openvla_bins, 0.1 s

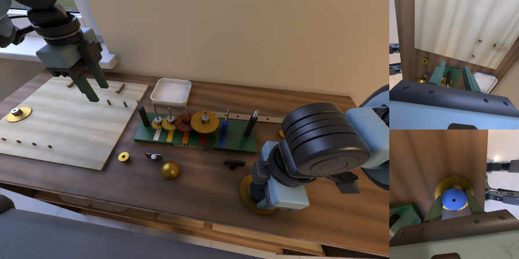R 153 140 362, -1 61 79, -11 79 -61, 53. L -241 -98 394, 1 61 79, 12 -79 60, 42. Base. Head 9 52. Camera 1195, 0 -61 -79

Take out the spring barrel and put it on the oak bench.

128 129 129 128 128 128 96 128 128 128 128 128 128 97 128 128 128 128 128
